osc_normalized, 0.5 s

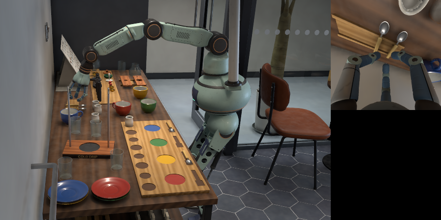R 746 126 78, 33 1 -95, 1 100 1, 29, tips 0 -23 146, 20 11 147, -19 11 147. Base. Camera 447 2173 834, -9 -92 -37, -100 7 5

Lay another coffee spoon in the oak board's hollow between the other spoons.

[0.163, -0.134, -0.127, -0.006, -0.035, 0.133, 0.59, 0.000, 0.000, 0.000, 0.000, 0.000, 0.000, 0.000, 0.000, 0.000, 0.000, 0.000, 0.000]
